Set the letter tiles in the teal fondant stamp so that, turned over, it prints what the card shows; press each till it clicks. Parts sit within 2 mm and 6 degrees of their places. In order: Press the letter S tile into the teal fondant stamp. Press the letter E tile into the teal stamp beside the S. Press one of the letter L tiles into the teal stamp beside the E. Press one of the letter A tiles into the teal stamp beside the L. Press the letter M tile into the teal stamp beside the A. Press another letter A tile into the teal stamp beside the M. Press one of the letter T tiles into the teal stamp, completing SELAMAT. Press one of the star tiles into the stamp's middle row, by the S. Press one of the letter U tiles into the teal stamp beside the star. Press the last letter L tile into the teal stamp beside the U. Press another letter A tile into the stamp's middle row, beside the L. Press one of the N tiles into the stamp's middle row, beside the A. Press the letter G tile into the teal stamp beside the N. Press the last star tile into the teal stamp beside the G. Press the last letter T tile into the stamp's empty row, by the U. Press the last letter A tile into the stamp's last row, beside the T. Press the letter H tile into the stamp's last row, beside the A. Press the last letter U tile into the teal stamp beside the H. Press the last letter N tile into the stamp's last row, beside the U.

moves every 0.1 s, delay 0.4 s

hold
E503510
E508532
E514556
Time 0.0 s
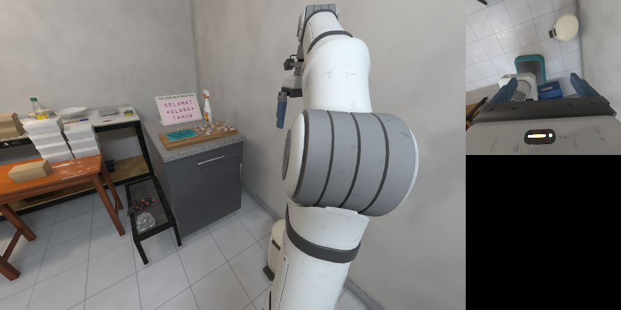C529 R543538371500600499593500536110e522518289 E479529

E517566
E514553
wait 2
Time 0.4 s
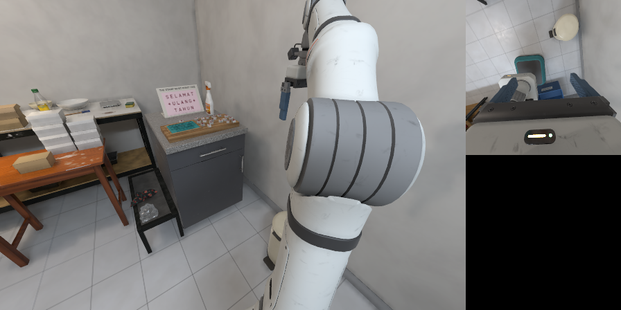C533 R546536371500600499594500534110e523517289 E480533

hold
hold
hold
hold
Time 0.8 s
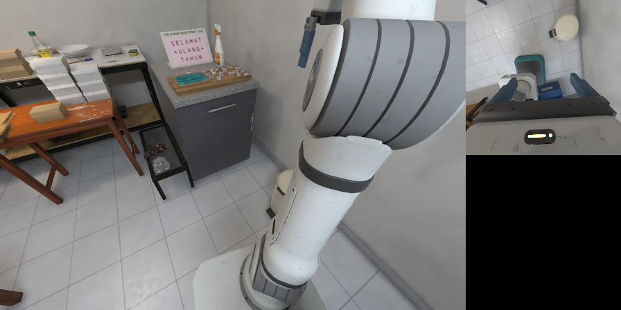C545 R554532371500600499596500529110e526513290 E483545

hold
R500498500
R500493500e500493500
R500487500e500486499
R500481500e500481499
R500477500e500480501
R500474500e501479503
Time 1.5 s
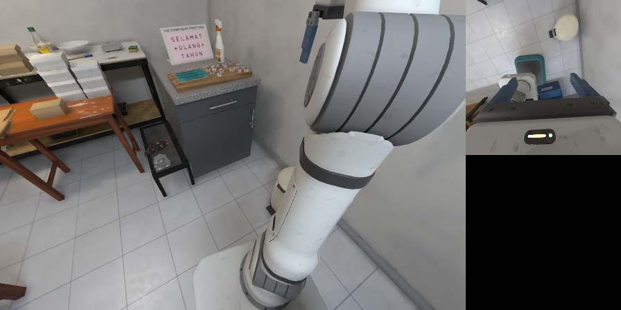C546 R554532371500600499596500529110e527513291 E483546

R500476500e501479501
R500479500e500479500
R500480500e500479500
R500479500e500479500
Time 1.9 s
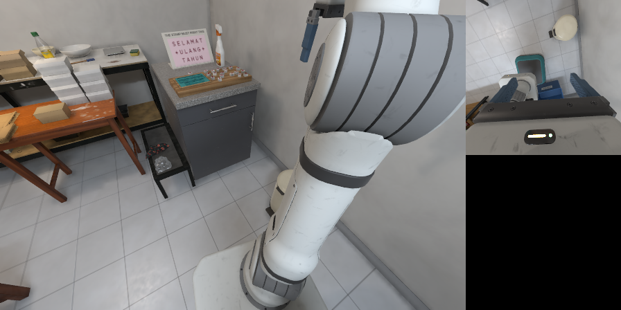C546 R554531371500600499596500529110e527514291 E483546

R500478500e500479500
R500479500e500479500
R500479500e500479500
R500480500e500479500
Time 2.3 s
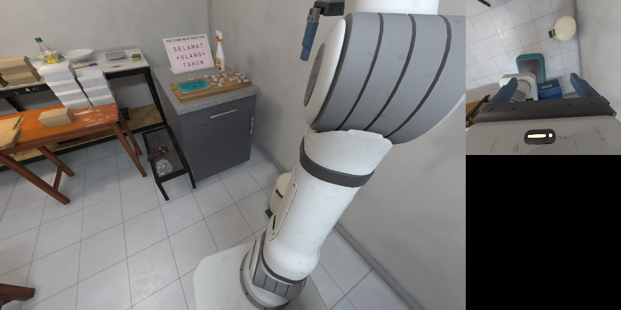C546 R554531371500600499596500529110e527514291 E483546

R500479500e500479500
R500479500e500479500
R500479500e500479500
R500480500e500479500
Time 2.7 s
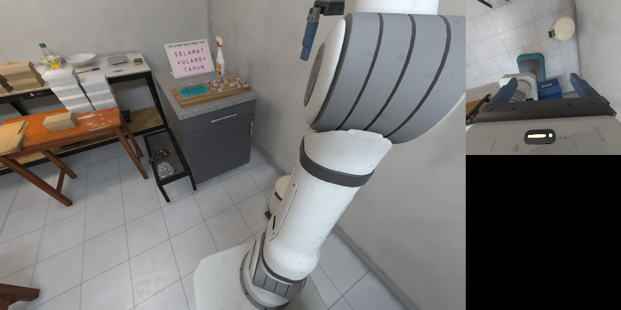C546 R554530371500600499596500529110e527514291 E483546

R500481500e500479499
R500485500e499479497
R500491500e499485497
hold
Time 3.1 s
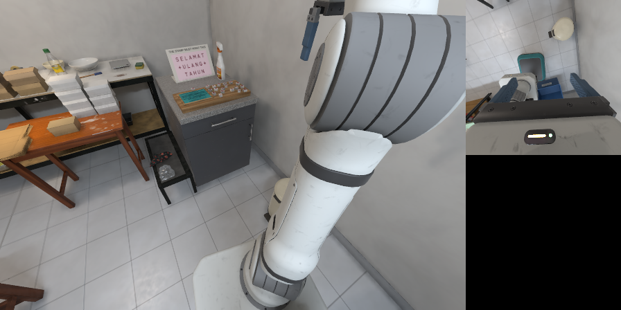C546 R554530371500600499596500529110e527514291 E483546

hold
hold
hold
hold
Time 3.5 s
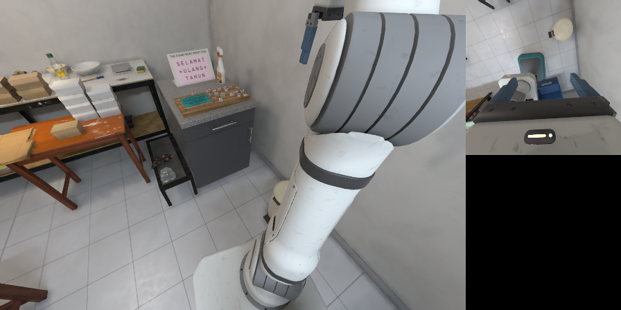C546 R554533371500600499596500529110e527513291 E483546

hold
B503500500
B508500500
R500500501 B512500499
B516500499
B520500499
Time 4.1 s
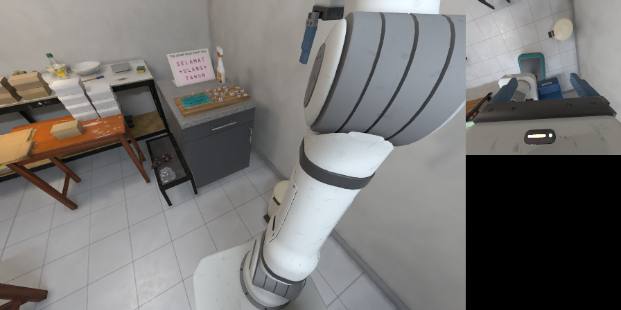C546 R554532371500600499596500529110e527512290 E483546

B524500498
B529500498
B533500497
B536500496
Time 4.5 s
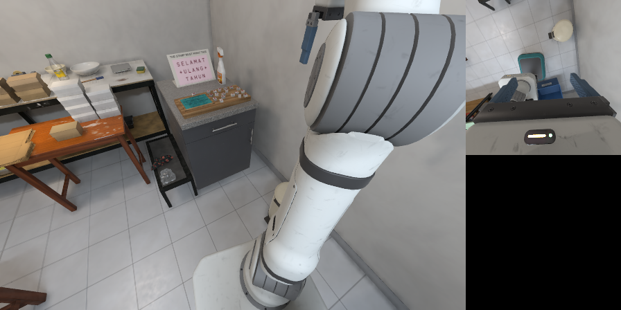C546 R554532371500600499596500529110e526512291 E483546

B539500496
B543499495
B546499494
B548499495
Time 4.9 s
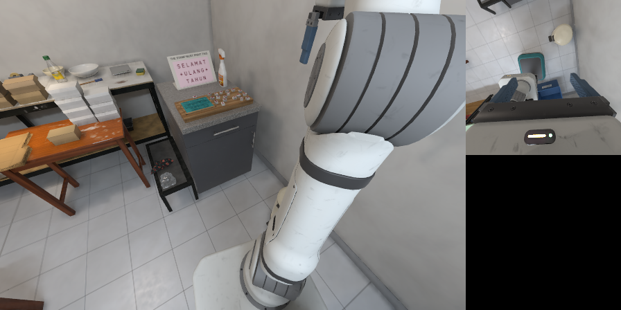C546 R554532371500600499596500529110e527512290 E483546

B550499496
B552499496
B554499497
B556499497
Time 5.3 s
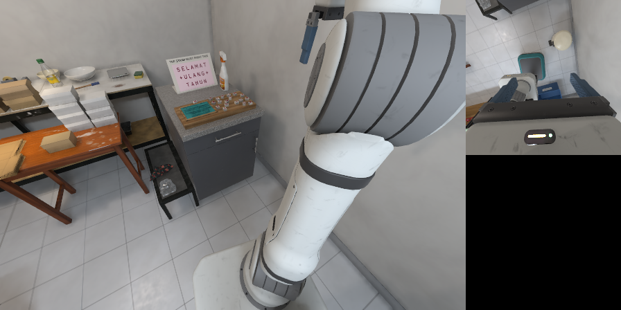C546 R554532371500600499596500529110e526512290 E483546

B556499498
B556500498
B557499499
B557499498
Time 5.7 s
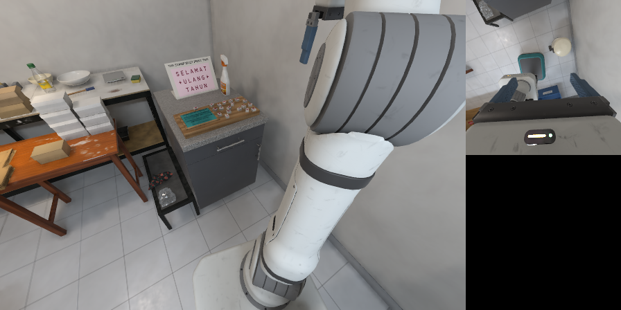C546 R554532371500600500596500529110e526513291 E483546

B557500499
B556500499
B554500498
B552499498
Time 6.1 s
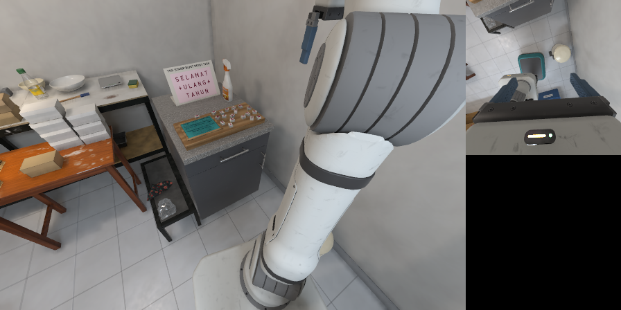C546 R554532371500600500596500529110e527513291 E483546

B551499498
B549499499
B546499500
B544499500
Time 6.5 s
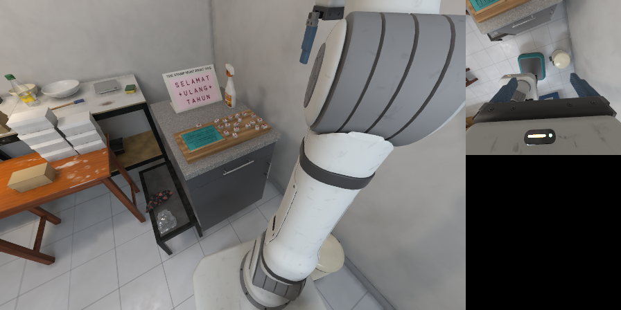C546 R554532371500600499596500529110e527513290 E483546

B541499500
B537499501
B533499501
B530499502
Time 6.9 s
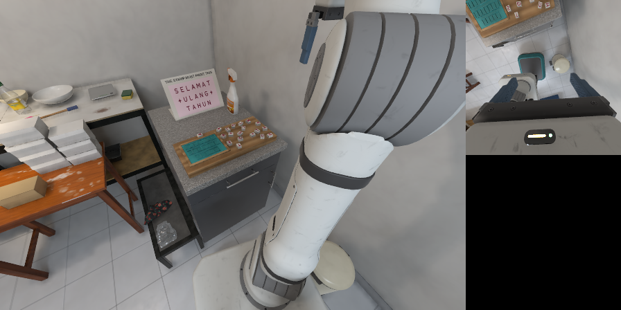C546 R554532371500600499596500529110e527513290 E483546

B526499502
B522499501
B517499501
B513499501
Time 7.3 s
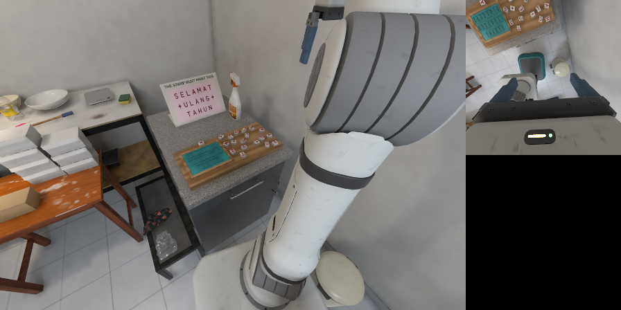C546 R554532371500600499596500529110e527513290 E483546

B509499501
hold
hold
hold
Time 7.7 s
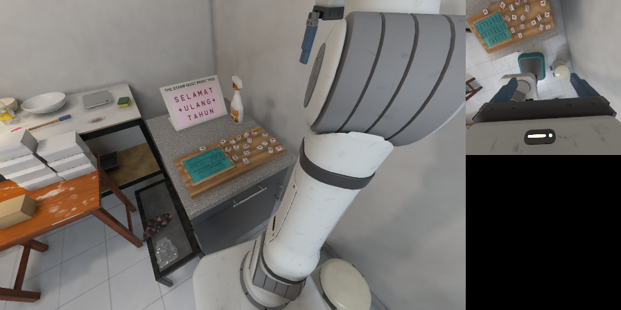C546 R554532371500600499596500529110e527513290 E483546

hold
R493507504500499500460 B500500500
R485515507500498500460
R474525512500496500460
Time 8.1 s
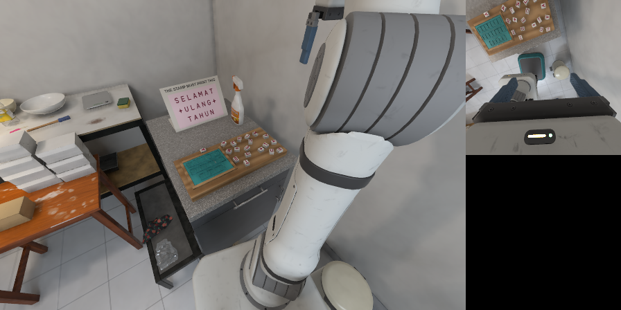C546 R554532371500600499596500529110e527512291 E483546

R466534517500495500460
R462538519500494500460
R461538519501494500460
R462538518501495501460
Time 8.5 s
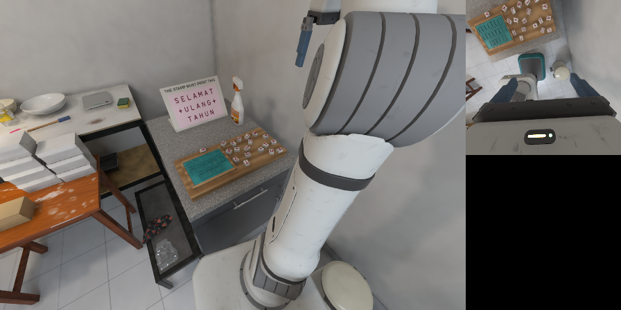C546 R551535372500600499595500530108e526512290 E483546

R462537518500495501462
R462538519500494500500
R461538520501494500500
R461538519501494501500
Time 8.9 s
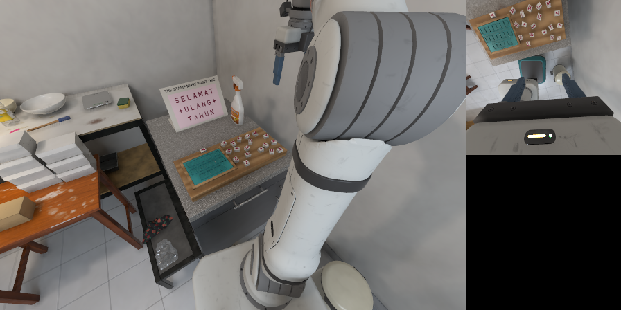C546 R535551380501600499592500538072e523512289 E483546

R462537518500495501500
R463537518500495501500
R466534517501495500500
R475525513501496500500
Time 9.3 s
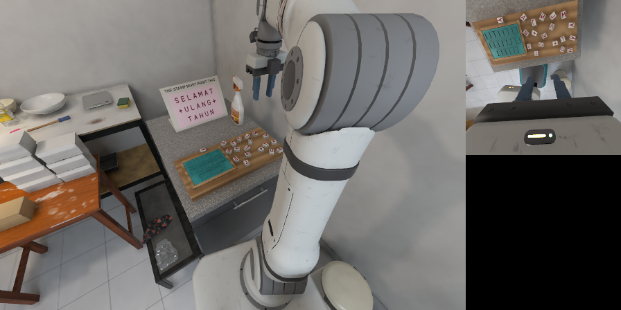C546 R519568388501600499589500546036e521513294 E483546

R484516508
R493509504500499501500
R498506501
hold
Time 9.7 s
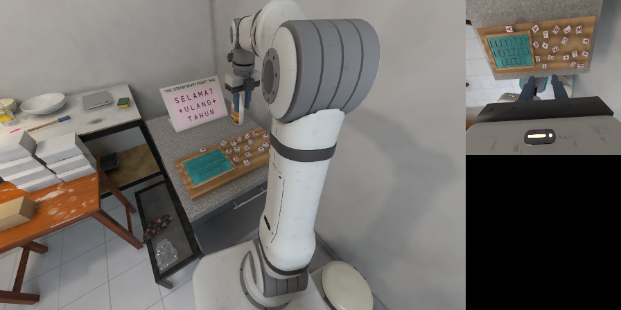C546 R503584395501600500585500553034e517515303 E483546

hold
hold
hold
R501508498500508500500
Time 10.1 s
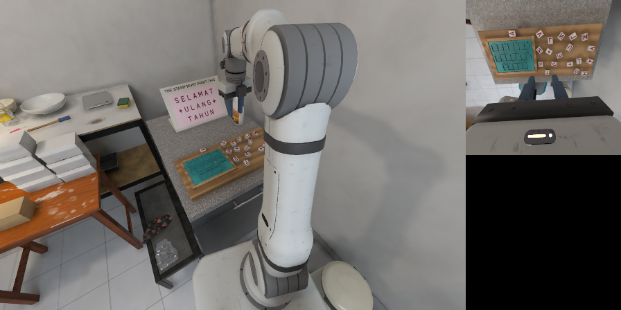C546 R498589398500600499584500555034e516516307 E483546

R501519496500518500500
R501532494500530500500
R501542492500540500500
R501547491500544500500
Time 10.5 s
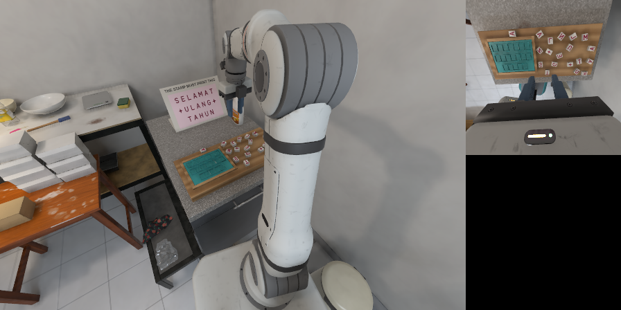C546 R498589398500600500584500553034e516516307 E483546

R501547491500545500500
R501547491500545500500
R501546490500545501500
R502545491501544501500
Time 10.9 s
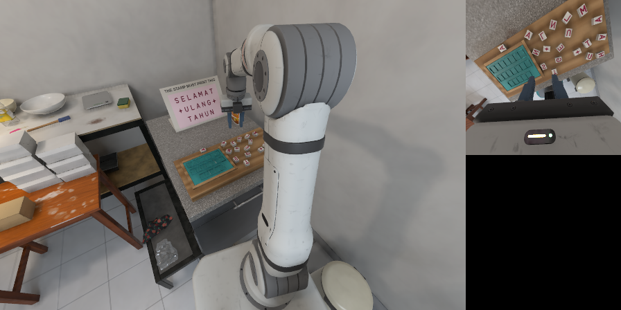C546 R499604395500600499600500507034e516516307 E483546

R502541492500541500500
R501531494500530500500
R500520496500519500500
R500512497500509500500
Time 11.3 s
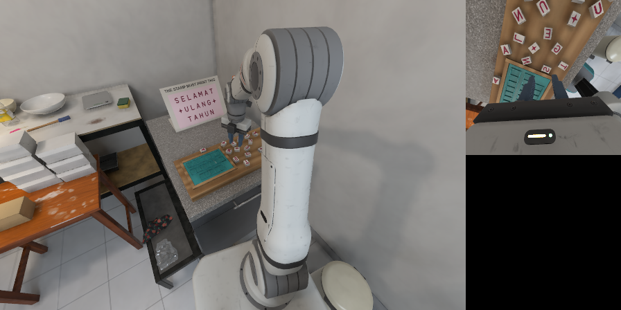C546 R499625391500600499583500444034e515518311 E483546

R500508499500503500500
hold
R500501500
hold
